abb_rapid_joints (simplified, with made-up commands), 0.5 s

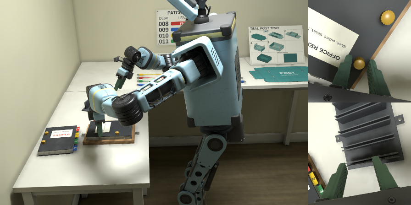R joints 58 19 -53 107 -144 97 66, 486 -53 985, 41 17 -90, -5 -98 -21, 45. L joints 72 53 -76 100 -108 85 -100, 445 297 903, 0 0 -100, -55 84 0, 27. Torso joints 508. Base. Camera -192 1502 1692, 26 -86 -43, -96 -28 -2
T_ROB_R: MoveAbsJ [57.9,18.6,-52.6,107.2,-143.8,97.3,65.9], v10, fine, tool0;
T_ROB_R: g_MoveTo 45.0;
T_ROB_L: MoveAbsJ [71.5,52.5,-75.8,100.4,-108.3,84.7,-100.2], v10, fine, tool0;
T_ROB_L: g_MoveTo 27.3;
Set_torso [508.0];
Set_base [0.0,0.0,0.0];

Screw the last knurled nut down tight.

T_ROB_L: MoveAbsJ [67.4,51.8,-70.0,100.5,-110.4,87.4,-40.9], v50, fine, tool0;
Set_base [-0.1,-0.3,0.0];
